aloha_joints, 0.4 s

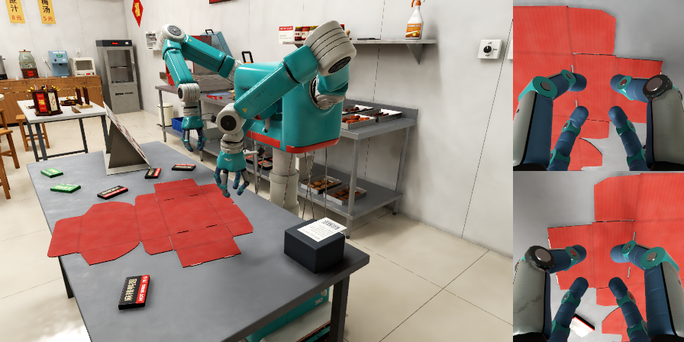R joints 116 52 -121 131 95 -40 57, 334 -153 160, 2 13 -99, 85 52 9, 36, tips 0 -25 123, 24 0 123, 0 24 123, -24 0 123. L joints 109 66 -124 111 115 -48 -11, 422 269 153, -4 -13 -99, -54 84 -9, 35, tips 0 24 123, 24 0 123, 0 -24 123, -24 0 123. Torso joints 474. Base. Camera 882 1049 547, -54 -77 -35, -82 58 -1
[1.904, 1.144, -2.168, 1.929, 2.000, -0.842, -0.192, 0.28, 0.000, 0.024, 0.123, 0.024, 0.000, 0.123, 0.000, -0.024, 0.123, -0.024, 0.000, 0.123, 2.032, 0.913, -2.119, 2.278, 1.664, -0.699, 1.000, 0.28, 0.000, -0.025, 0.123, 0.024, 0.000, 0.123, 0.000, 0.024, 0.123, -0.024, 0.000, 0.123, 0.474, 0.000, 0.000, 0.000]

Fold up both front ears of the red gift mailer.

[1.850, 1.154, -2.170, 1.934, 1.975, -0.793, -0.204, 0.28, 0.000, 0.025, 0.123, 0.025, 0.000, 0.123, 0.000, -0.025, 0.123, -0.025, 0.000, 0.123, 1.988, 0.881, -2.140, 2.287, 1.547, -0.653, 1.093, 0.29, 0.000, -0.025, 0.123, 0.025, 0.000, 0.124, 0.000, 0.025, 0.124, -0.025, 0.000, 0.124, 0.474, 0.000, 0.000, 0.000]
